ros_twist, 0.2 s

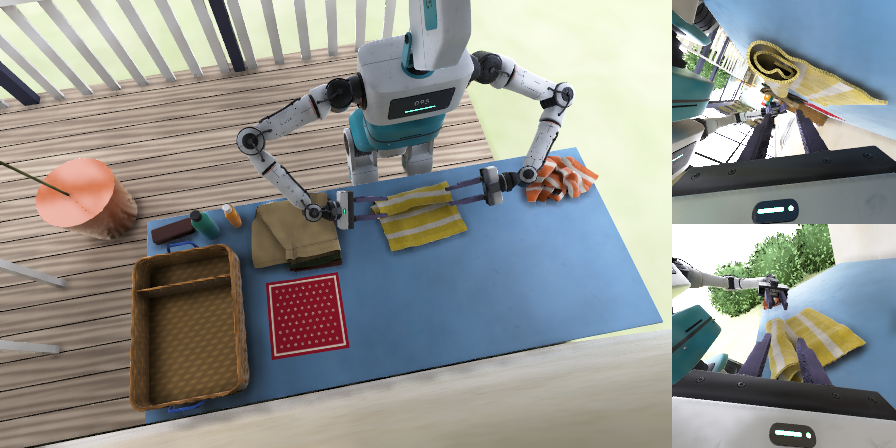R 347 -150 93, 4 97 -23, 81 -17 -56, 47. L 361 93 92, -5 -97 -22, 83 8 -55, 44. Base. Camera 850 -400 1296, -37 6 -93, 22 98 -3

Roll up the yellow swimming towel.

right_twist: {linear: {x: 0.000, y: 0.000, z: 0.000}, angular: {x: 0.00, y: 0.00, z: 0.00}}
right_gripper: {position: 0.087}
left_twist: {linear: {x: -0.002, y: 0.005, z: 0.001}, angular: {x: 0.00, y: 0.00, z: 0.00}}
left_gripper: {position: 0.084}
cmd_vel: {linear: {x: 0.000, y: 0.000}, angular: {z: 0.00}}
